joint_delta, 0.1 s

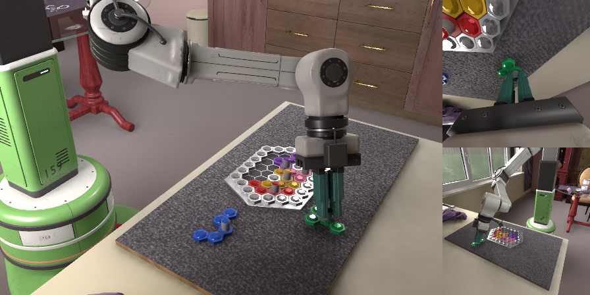R joints 51 51 -97 85 27 -81 92, 907 -129 52, 27 -31 -91, 75 66 0, 13. Torso joints 580. Base. Camera 1069 -722 524, -46 72 -52, 84 54 0

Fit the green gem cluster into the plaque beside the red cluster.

R533516482557510496461487 B500500500
